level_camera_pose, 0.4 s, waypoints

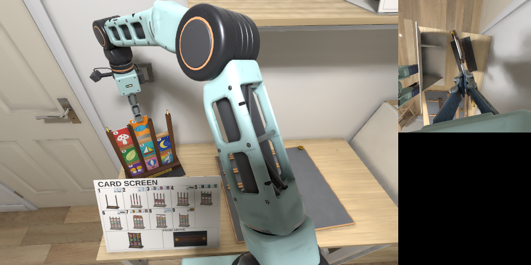R -219 455 520, 0 100 0, -42 0 91, 1. Base. Camera 830, 0 72 69, 100 0 0
R445614380500600500458500591001 B500500500

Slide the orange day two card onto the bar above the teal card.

R445620380500600500458500591000
